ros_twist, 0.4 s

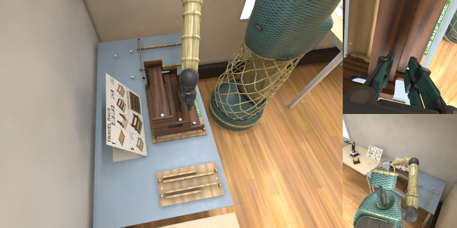R 788 161 177, 1 0 -100, -94 34 -1, 30. Base. Camera 1127 600 1059, -24 -43 -87, -87 50 0

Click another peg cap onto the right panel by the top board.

twist: {linear: {x: 0.096, y: -0.159, z: 0.117}, angular: {x: 0.00, y: 0.00, z: 0.00}}
gripper: {position: 0.032}
cmd_vel: {linear: {x: 0.000, y: 0.000}, angular: {z: 0.000}}
